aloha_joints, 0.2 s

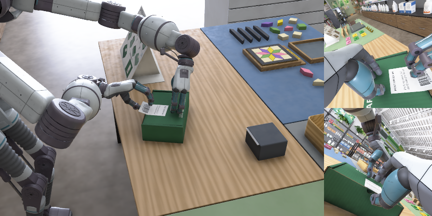R joints 79 34 -108 121 -25 -104 107, 622 -58 104, 68 -14 -71, 70 -14 70, 40, tips 22 28 153, 29 88 155, 6 88 154. L joints 84 19 -77 66 108 -65 -48, 744 -86 105, -21 -9 -97, -6 100 -8, 27, tips 21 -33 153, 30 -81 155, 6 -80 154. Torso joints 524. Base. Camera 713 -1281 941, -1 82 -58, 100 -1 -4
[1.467, 0.334, -1.337, 1.145, 1.877, -1.138, -0.840, 0.23, 0.021, -0.033, 0.153, 0.030, -0.081, 0.155, 0.006, -0.080, 0.154, 1.376, 0.599, -1.890, 2.115, -0.438, -1.823, 1.873, 0.33, 0.022, 0.028, 0.153, 0.029, 0.088, 0.155, 0.006, 0.088, 0.154, 0.524, 0.000, 0.000, 0.000]

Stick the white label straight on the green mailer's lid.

[1.466, 0.326, -1.341, 1.130, 1.877, -1.145, -0.845, 0.30, 0.021, -0.030, 0.153, 0.030, -0.081, 0.155, 0.005, -0.088, 0.158, 1.333, 0.584, -1.906, 2.076, -0.618, -1.869, 1.862, 0.33, 0.022, 0.028, 0.153, 0.029, 0.088, 0.154, 0.006, 0.088, 0.154, 0.523, 0.000, 0.000, 0.000]
